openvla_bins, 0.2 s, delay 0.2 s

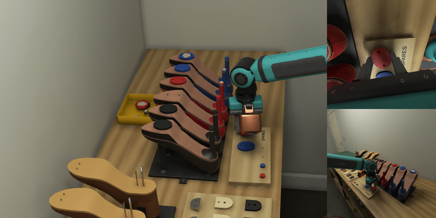R 289 66 1916, 9 83 55, 100 -7 -6, 46. Base. Camera 1174, -8 -83 -55

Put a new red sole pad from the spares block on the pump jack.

128 128 128 128 128 128 85 128 128 128
